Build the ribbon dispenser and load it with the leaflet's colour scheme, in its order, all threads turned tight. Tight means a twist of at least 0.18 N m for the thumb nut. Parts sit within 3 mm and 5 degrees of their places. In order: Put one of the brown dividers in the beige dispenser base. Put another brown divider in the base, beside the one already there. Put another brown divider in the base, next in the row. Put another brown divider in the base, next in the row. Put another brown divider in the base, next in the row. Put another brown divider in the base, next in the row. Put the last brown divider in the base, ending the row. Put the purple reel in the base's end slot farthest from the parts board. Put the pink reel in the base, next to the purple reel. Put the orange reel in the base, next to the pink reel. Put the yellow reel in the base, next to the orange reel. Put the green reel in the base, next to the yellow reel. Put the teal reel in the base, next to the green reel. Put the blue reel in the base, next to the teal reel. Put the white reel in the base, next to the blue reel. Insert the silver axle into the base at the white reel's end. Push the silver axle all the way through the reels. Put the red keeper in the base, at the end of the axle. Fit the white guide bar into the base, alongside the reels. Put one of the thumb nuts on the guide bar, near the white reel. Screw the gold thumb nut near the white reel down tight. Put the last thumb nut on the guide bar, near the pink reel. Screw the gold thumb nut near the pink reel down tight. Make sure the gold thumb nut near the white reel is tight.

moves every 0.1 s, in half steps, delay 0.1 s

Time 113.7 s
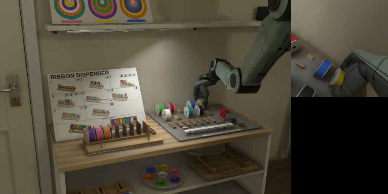C517 R576627645500600501466499594033t520519649i520591650m508552584r487548574e597570532

R500434500m500500496r500501497
R499426498
R495430491498500501500m500500496r500501497
R476446471496500501500
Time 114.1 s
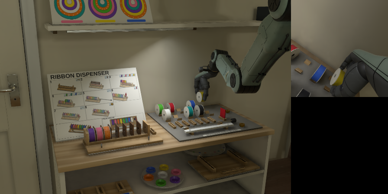C517 R576615645500600501466499594033t520519649i519591650m508552580r487549571e596569533

R456464448497500503500m500501498r500501498
R443480430497500503500
R437492419498500505500m500502499r500502499
R433498416496498506500
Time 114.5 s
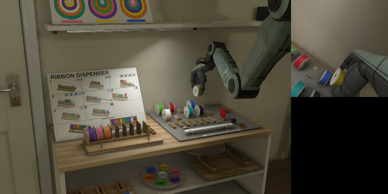C517 R568606635498600500466499594034t520519649i519591650m508553577r487550568e593575526

R433502416496498506500
R434502418496500506500
R433502416496500506500
R432500417496498506500
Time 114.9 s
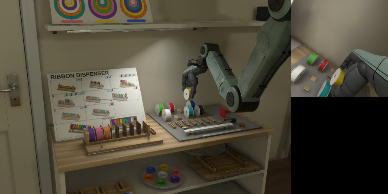C517 R551606614493600499466499594034t520519649i519591650m508555576r487552568e588585510

R431502415496498506500
R433502416496500506500
R433502416495500504500
R430500420495498504500
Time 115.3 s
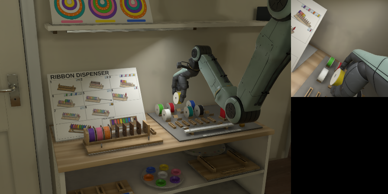C517 R538606598489599497466499594034t520519649i519591650m508555576r487552568e586589501

R427500423498498505500
R426502426498498505500
R421500428
R418500433
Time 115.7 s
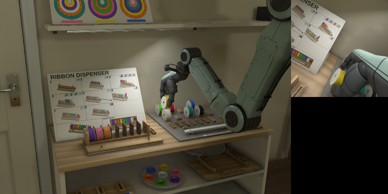C517 R520606579486599496465499594034t520519649i519591650m508555576r487552568e581593490

R416500438498500501500
R413500441
R411500442
R411500442
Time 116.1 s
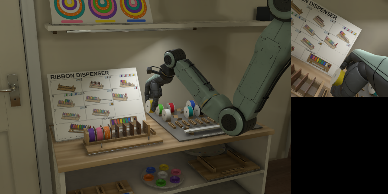C517 R503606566486599495465500594034t520519649i519591650m508555576r487552568e576592487

R411498442
R411500442
R414500443
R422506447
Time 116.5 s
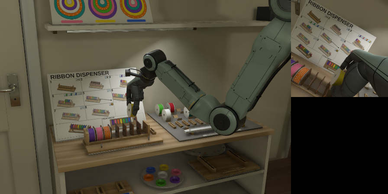C517 R481606552486599495465500594034t520519649i519591650m508555576r487552568e565589484

R431510456
R455518472
R478518487
R493512494
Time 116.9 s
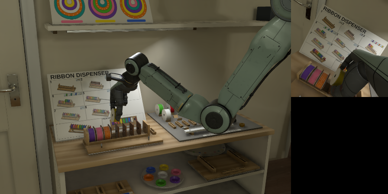C517 R468608544486599495465500594034t520519649i519591650m508555576r487552568e560588483

R499504498
hold
hold
R503506501
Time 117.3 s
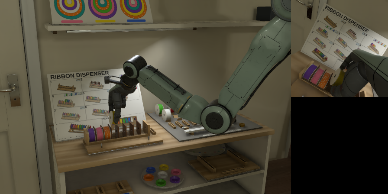C517 R467610543486599495465500594034t520519649i519591650m508555576r487552568e560588482

R503514503
R503514501
R500508500503500497500
R496506500504500494500
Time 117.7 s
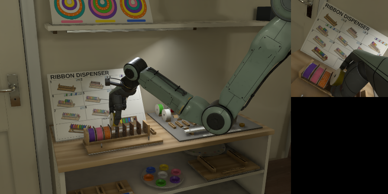C517 R468612543486599495465500594034t520519649i519591650m508555576r487552568e561588482

R495504498502500493500
R495504498502500493500t500514498
R496508500503500492500
R496514500504500488500
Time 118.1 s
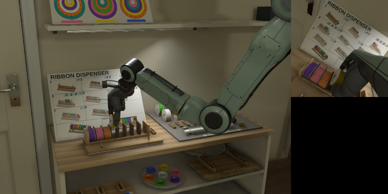C517 R467613543491600496465500594034t520519649i519591650m508555576r487552568e559587482

R495522498505500485500
R495534498505500490500
R499546496
R502544499
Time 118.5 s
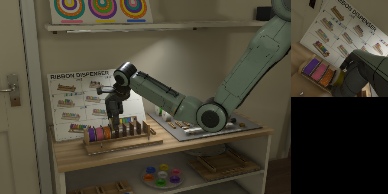C517 R466620543500600500465500594034t519520648i519591650m508555576r487552568e556587481

R501532502t500510499i501489499
R500516500t500503500i500496500
Rt500499500i500501500
hold
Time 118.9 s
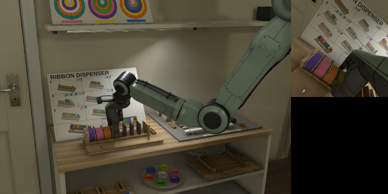C517 R466626543500600500465500594035t519519649i519592650m508555576r487552568e557587481

R500502500t500499500
Ri500501500
Rt500497500i500502500
Ri500502500
Rt500499500
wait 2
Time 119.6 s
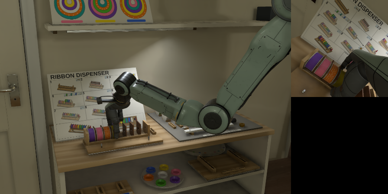C517 R466626543500600500465500594040t519516649i519595650m508555576r487552568e558587481

R500480500t500498500i500503500m500500502r500499502
R500460500m500498506r500498506
R501446502m500499507r500499506
R506444504m500500507r500499507
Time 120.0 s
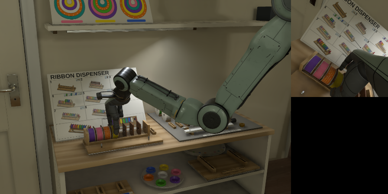C517 R466620543500600500465500594042t519514649i519598650m508553580r487550572e557587481

R528456517m500500507r500499506
R554474535m500499506r500498504
R574490548r500499502
R588500556
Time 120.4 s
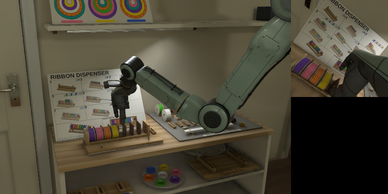C517 R477612550499600500465500594042t519514649i519598650m508552589r487548579e561588484

R593506558r500500501
R591506559
R590506560
R590508560
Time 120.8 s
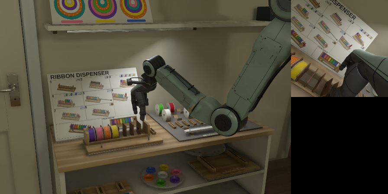C517 R498613563499600500465500594042t519514649i519598650m508552589r487548580e572592485

R589508564
R585506570
R570504580
R552506591
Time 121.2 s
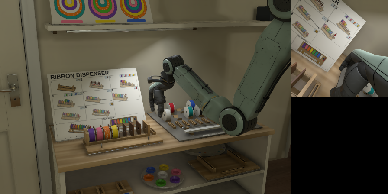C517 R514614576499600500465500594042t519514649i519598650m508552589r487548580e578593488

R533506601
R515504606502500499500
R499500610
R492500608
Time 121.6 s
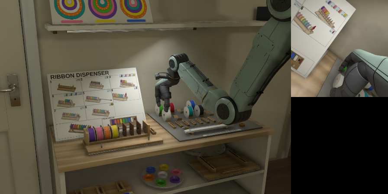C517 R521616599500600499464501593042t519514649i519598650m508552589r487548580e577588500

R489500599
R489500588
R490500564
R494498539
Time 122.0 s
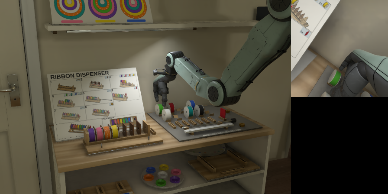C517 R519616620500600499465501594042t519514649i519598650m508552589r487548580e572577517

R496498517
R495498504
hold
hold
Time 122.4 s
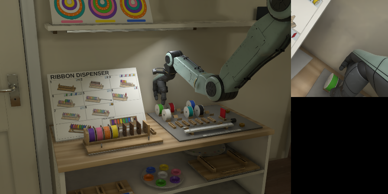C517 R518616623500600500465500594042t519514649i519598650m508552589r487548580e571574521

hold
hold
R499514498t501502500i501499500
R499528498t501506500i501495500m500500499r500500499
R501542497t500501500i500499500m500500501r499500500
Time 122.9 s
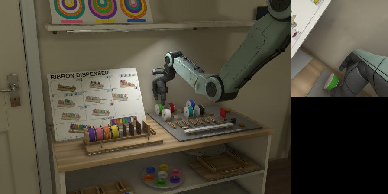C517 R518617623500600500465500594042t519514649i519598650m508552589r487548580e571574521

R500546500t500505500i500495500m500500499r500500499
R500540500t500501500i500498500m500500501r500500501
R500526500t500504500i500495500
R502514499t500499500i500499500
